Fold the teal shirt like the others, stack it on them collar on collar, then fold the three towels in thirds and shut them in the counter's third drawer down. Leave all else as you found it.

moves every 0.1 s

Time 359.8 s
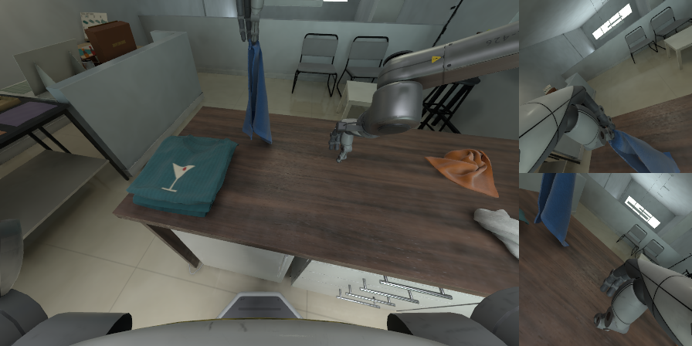C549 R562595356500600500505500600042t514522634i525579636m507580636r489580632e620493291 L496530407499600510514510402000t517460634i525449635m506448636r489449632e437484315 E500549

Lt505460479
R499499498 Lt505460479
Lt505460479
Lt505460479
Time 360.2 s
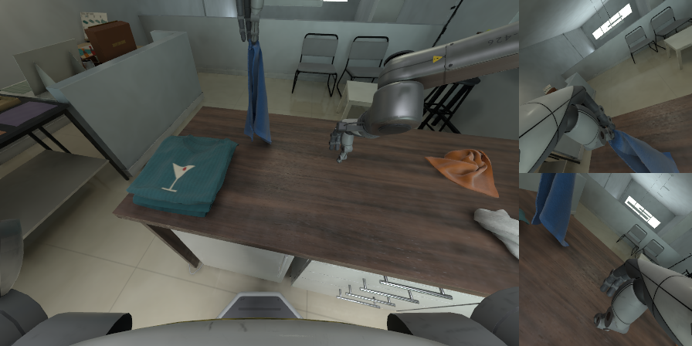C549 R562594356500600500505500600042t514522634i525579636m507580636r489580632e620493291 L496530407499600510514510402000t517460634i525449635m506448636r489449632e437484315 E500549

Lt505460479
Lt505460479
Lt505460479
Lt505460479
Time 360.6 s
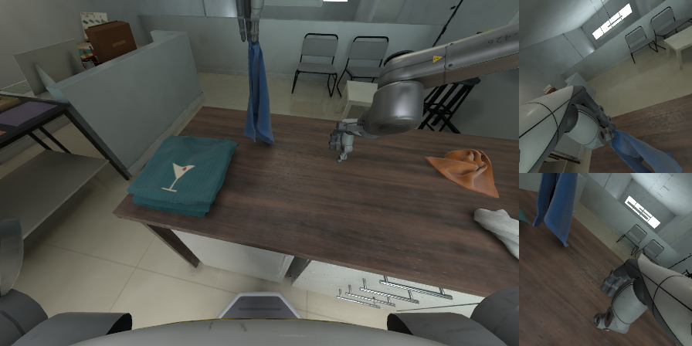C549 R562594356500600500505500600042t514522634i525579636m507580636r489580632e620493291 L496530407499600510514510402000t517460634i525449635m506448636r489449632e437484315 E500549

Lt505460479
Lt505460479
Lt505460479
Lt505460479
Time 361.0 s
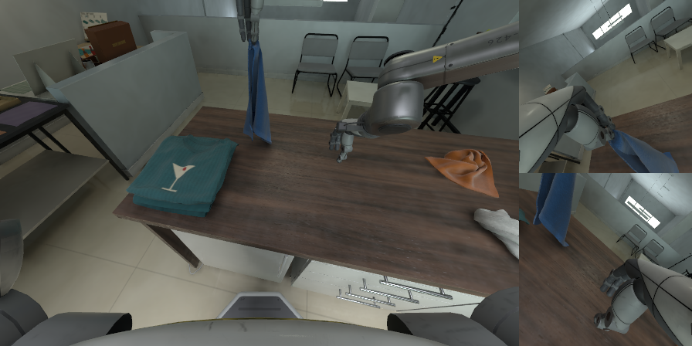C549 R562594356500600500505500600042t514522634i525579636m507580636r489580632e620493291 L496530407499600510514510402000t517460634i525449635m506448636r489449632e437484315 E500549

Lt505460479
Lt505460479
Lt505460479
Lt505460479
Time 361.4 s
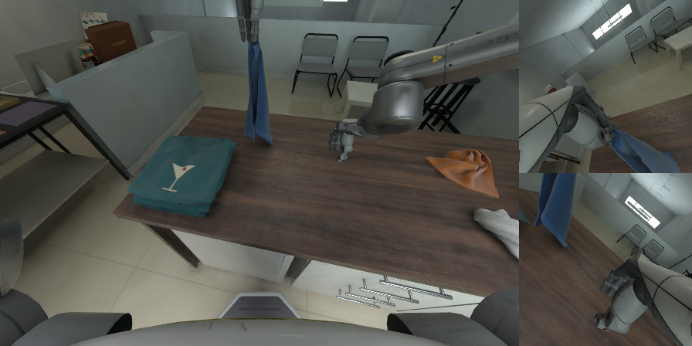C549 R562594356500600500505500600042t514522634i525579636m507580636r489580632e620493291 L496530407499600510514510402000t517460634i525449635m506448636r489449632e437484315 E500549

Lt505460479
Lt505460479
Lt505460479
Lt505460479
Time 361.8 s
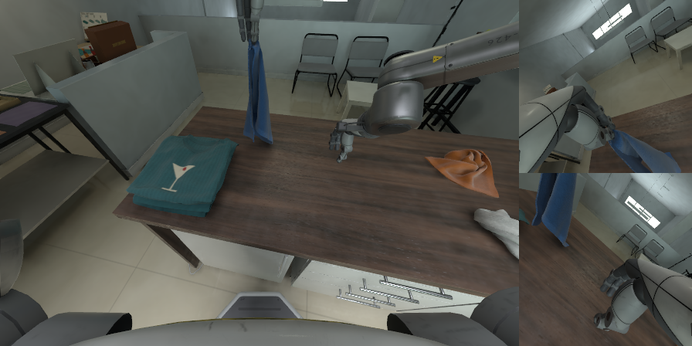C549 R562594356500600500505500600042t514522634i525579636m507580636r489580632e620493291 L496530407499600510514510402000t517460634i525449635m506448636r489449632e437484315 E500549

Lt505460479
Lt505460479
Lt505460479
Lt505460479
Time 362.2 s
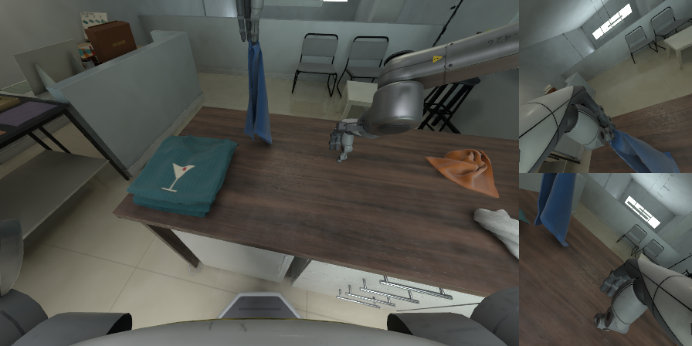C549 R562594356500600500505500600042t514522634i525579636m507580636r489580632e620493291 L496530407499600510514510402000t517460634i525449635m506448636r489449632e437484315 E500549

Lt505460479
Lt505460479
Lt505460479
Lt505460479
